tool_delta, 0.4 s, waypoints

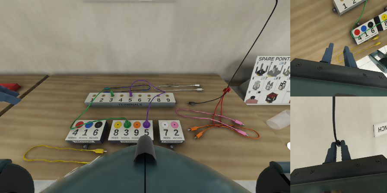R 478 -17 525, -41 28 87, -90 -1 -43, 14. L -419 221 212, 22 94 25, 75 0 -66, 30. Base. Head 0 46. Camera 432, 0 72 70, 100 0 0

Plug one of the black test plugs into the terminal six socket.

R519498511500504500486 L500500500 B500500500 E501500
